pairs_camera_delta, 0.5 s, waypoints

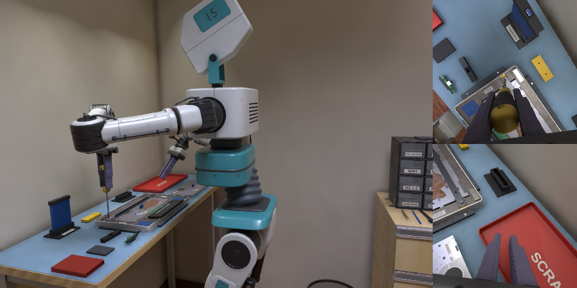R -275 165 1583, -51 83 -21, -53 -11 84, 16. L -400 146 1124, 3 99 14, -71 -8 70, 33. Base. Camera 449, -2 -99 -14

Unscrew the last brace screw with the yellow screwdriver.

R: position x=+0 y=+0 z=+0 | L: position x=+0 y=-1 z=+0 rotation rx=+1.5 ry=+64.6 rz=+9.0 grip=-10 | base forward=+0 left=+0 turn_left=+0.0
